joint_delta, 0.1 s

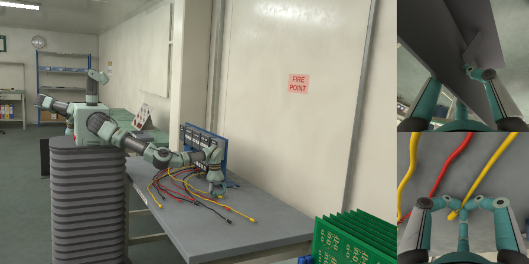R joints 59 36 -37 51 82 -115 6, 610 -461 -2, 7 -10 -99, 85 52 0, 5, tips 0 -11 131, 9 6 130, -7 6 131. L joints 78 147 -107 112 -122 67 -136, -64 678 51, -2 25 -97, 3 -97 -25, 0, tips 0 7 146, 5 -6 146, -4 -6 145. Torso joints 377. Base. Camera -171 -1944 650, 40 90 -18, 92 -39 6

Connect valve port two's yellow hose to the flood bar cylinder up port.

R504508503523521469525495t500507496i493495496m507494494 L497503504503501501499558t500463468i461526451m538526454 B500500500
